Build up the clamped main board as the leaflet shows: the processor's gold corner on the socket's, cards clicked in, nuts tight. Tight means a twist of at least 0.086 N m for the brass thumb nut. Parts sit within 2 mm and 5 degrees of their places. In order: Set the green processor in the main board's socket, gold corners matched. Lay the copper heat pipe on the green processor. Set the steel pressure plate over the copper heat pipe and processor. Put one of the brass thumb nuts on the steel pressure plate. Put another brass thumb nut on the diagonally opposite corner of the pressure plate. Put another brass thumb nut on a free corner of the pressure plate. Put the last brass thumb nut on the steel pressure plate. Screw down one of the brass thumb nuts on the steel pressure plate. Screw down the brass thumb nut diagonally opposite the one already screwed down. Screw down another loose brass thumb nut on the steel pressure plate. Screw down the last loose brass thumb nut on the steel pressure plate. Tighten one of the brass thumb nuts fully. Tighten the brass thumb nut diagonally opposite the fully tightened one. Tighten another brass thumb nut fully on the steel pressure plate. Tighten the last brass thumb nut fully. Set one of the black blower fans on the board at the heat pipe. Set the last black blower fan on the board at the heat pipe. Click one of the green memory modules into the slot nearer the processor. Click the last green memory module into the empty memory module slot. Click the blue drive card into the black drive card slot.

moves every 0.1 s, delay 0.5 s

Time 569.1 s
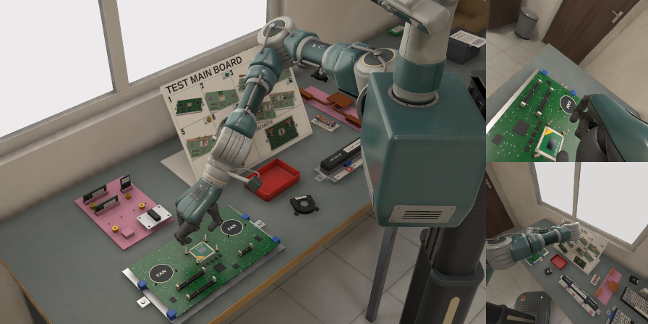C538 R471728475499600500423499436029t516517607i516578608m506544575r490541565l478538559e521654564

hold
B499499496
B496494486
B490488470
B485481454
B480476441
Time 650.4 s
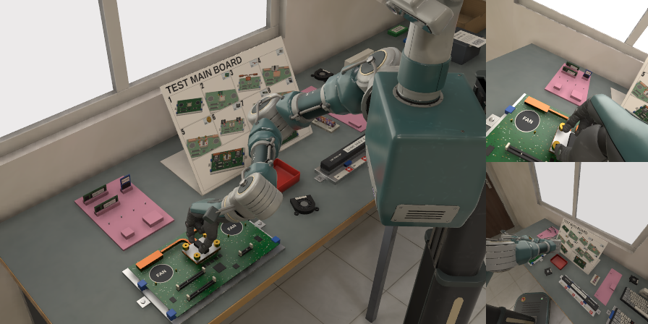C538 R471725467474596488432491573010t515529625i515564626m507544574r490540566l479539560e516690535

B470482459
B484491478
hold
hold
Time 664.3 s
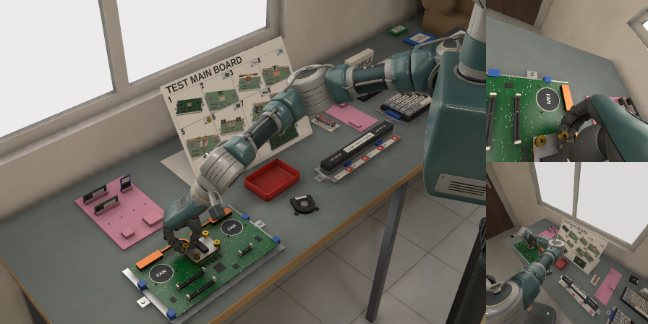C538 R464734474508600501400508500006t515536624i524559625m506556624r490541557l478541552e538673540

R501499503501556500500e490483447
R502499503501540500500
R502499503500519500500t502514495m500499500
hold
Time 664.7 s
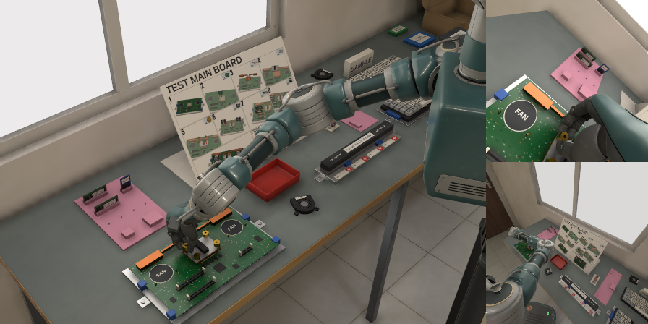C538 R463733473504600495432507573006t515535624i524558625m506556624r490543556l478542551e534676524

hold
R501499503500497499500t501509497i499497499
R501499503500491499500t500502500i500499500m500500499
R500497503500474500500t500499500i500501500m500501500e499498528
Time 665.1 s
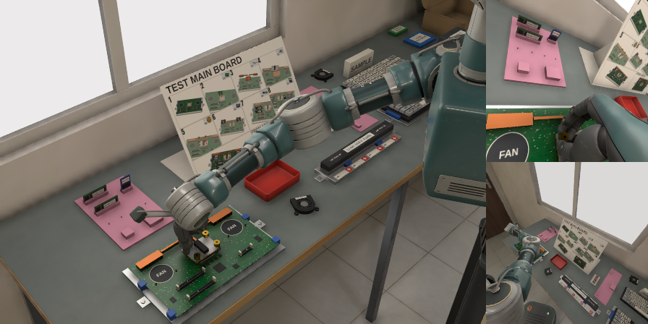C538 R463733473499600494490506599006t515535624i523557625m506556624r490543556l478542551e531671505

R499495502500457500500t500499500i500501500m500502500
R500496501500445499500t500499499i500503499m500503500e502492552
R500498500500440499500t500500499i500503500m500503500e504490553
R501500500500438499500t500500499m500503500
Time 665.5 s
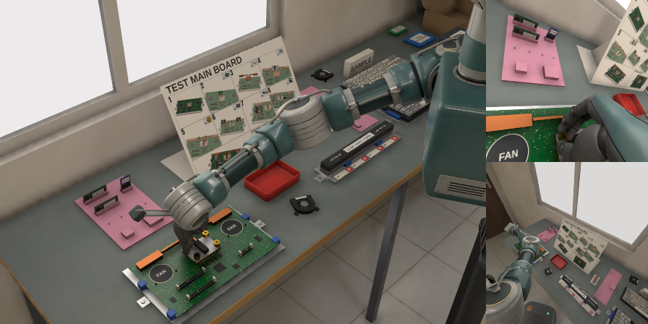C538 R463733473499600494489506599007t515535624i523557625m506556624r490543556l478542551e531671504

R501500499500438499500e509489546
R501500498499439499500
R501500497499441500500i500501500r500498502l500499501e507486531
R502500498499447500500m500501501r500498506l501498505e504483522
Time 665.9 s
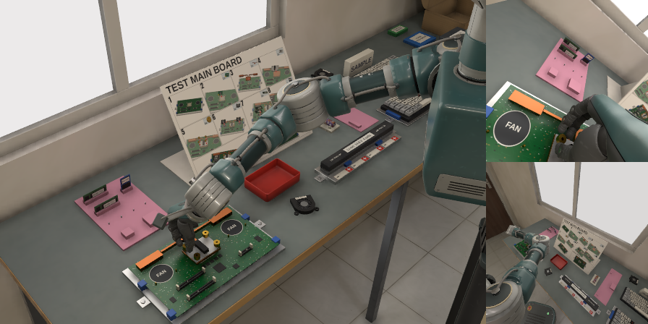C538 R463732474504600496434505575013t515531625i523559625m506558624r490543556l478542551e531670519

R501499498499455500500i500501500
R501499498499459500500t500499501
R501499498499461500500m500501500r500500502l500500502
R501499499499462501500r500500502l500500502
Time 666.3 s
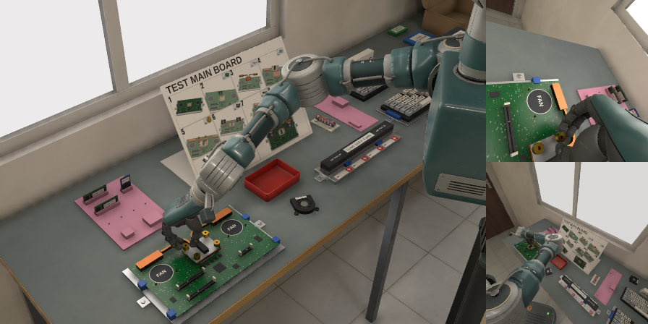C538 R463732474508600503400508498015t515531624i523561625m506561624r490543556l478542551e534665538

R501500499499462500500
R501500499500460500500
R501501499500457500500r500500501l500500501
R502501498500456501500r500500502
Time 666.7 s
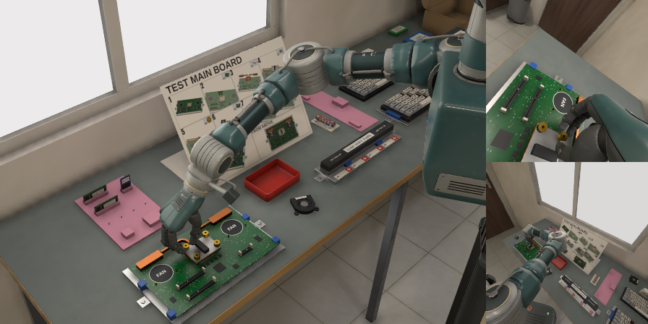C538 R463733474506600508422510439015t515532624i523562625m506562625r490541562l479540556e535661544

R502502498500460501500m501500500l500500501
R502501499500465500500
R501501500501469500500i500501500l500500501
R501501499501471500500
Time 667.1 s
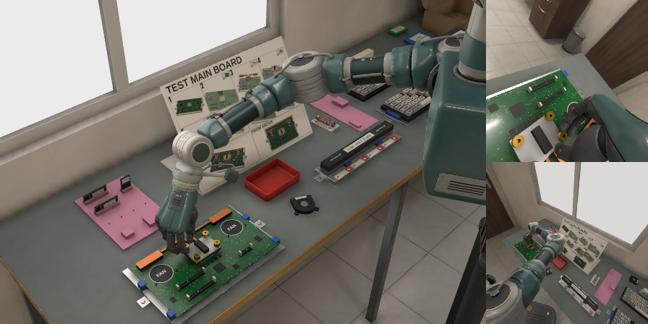C538 R463733474502599510466510407016t515531625i523562625m506562625r490541564l479540558e534664540

R502500499500480500500
hold
hold
Ri501501501
